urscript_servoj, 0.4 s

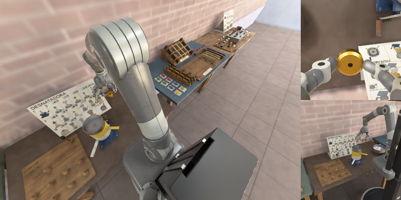R joints -8 16 -8 107 -13 67 -102, 561 21 226, 2 4 -100, 16 99 4, 43, tips 0 -36 176, 30 100 174, 0 31 178, -30 100 174. Torso joints 701. Base. Camera -4 109 793, 45 -39 -80, -65 -76 0
servoj([-0.1349, 0.2788, -0.1361, 1.8597, -0.2231, 1.1623, -1.7768])
rq_move(183)
set_thumb([0.000, -0.036, 0.176])
set_index([0.030, 0.100, 0.174])
set_middle([0.000, 0.031, 0.178])
set_ring([-0.030, 0.100, 0.174])
set_torso([0.701])
set_base([0.000, 0.000, 0.0000])

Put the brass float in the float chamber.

servoj([-0.2640, 0.1244, -0.0701, 1.9832, -0.2697, 1.1986, -1.5781])
rq_move(207)
set_thumb([0.000, -0.030, 0.175])
set_index([0.030, 0.101, 0.174])
set_middle([0.000, 0.023, 0.176])
set_ring([-0.030, 0.100, 0.173])
set_base([0.000, 0.000, 0.0002])
